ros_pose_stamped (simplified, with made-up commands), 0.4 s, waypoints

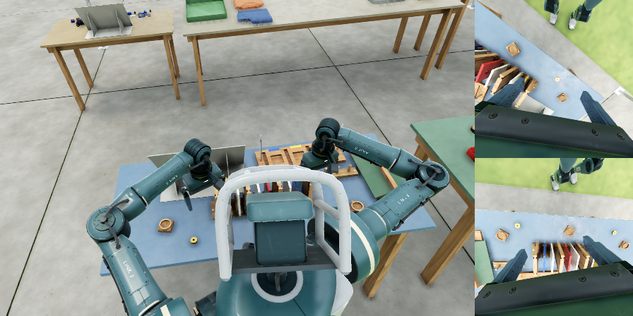R 325 -376 364, 1 11 -99, 10 99 11, 110. L 445 -27 376, 0 0 -100, 0 100 0, 110. Base. Camera -206 191 1203, 64 -34 -69, -51 -86 -5
right_pose: {position: {x: 0.3247, y: -0.3759, z: 0.3639}, orientation: {x: 0.052, y: 0.997, z: 0.053, w: 0.003}}
right_gripper: {position: 0.1100}
left_pose: {position: {x: 0.4455, y: -0.0271, z: 0.3762}, orientation: {x: 0.000, y: 1.000, z: 0.000, w: 0.000}}
left_gripper: {position: 0.1100}
base: {forward: 0.0000, left: 0.0000, turn_left: 0.000}

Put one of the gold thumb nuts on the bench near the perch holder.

right_pose: {position: {x: 0.3595, y: -0.3527, z: 0.3360}, orientation: {x: 0.042, y: 0.994, z: 0.099, w: -0.007}}
left_pose: {position: {x: 0.4454, y: -0.0270, z: 0.3759}, orientation: {x: 0.000, y: 1.000, z: 0.000, w: 0.000}}
